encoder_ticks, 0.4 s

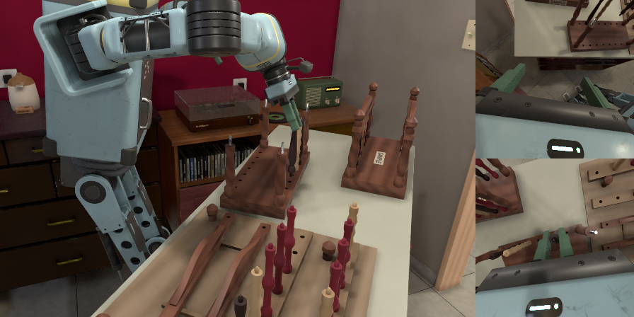R joints 114 40 -112 112 -109 79 -79, 488 -217 234, 38 -19 -90, -44 -90 0, 16. L joints 127 103 -110 136 96 -60 -7, 339 351 296, 49 -42 -76, -64 -77 0, 110. Torso joints 513. Base. Camera 265 -1178 585, 7 90 -42, 100 -7 2
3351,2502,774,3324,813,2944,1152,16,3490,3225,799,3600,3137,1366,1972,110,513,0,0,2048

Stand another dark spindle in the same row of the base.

3310,2471,764,3325,775,2932,1201,0,3490,3226,800,3600,3138,1366,1971,110,513,0,0,2048
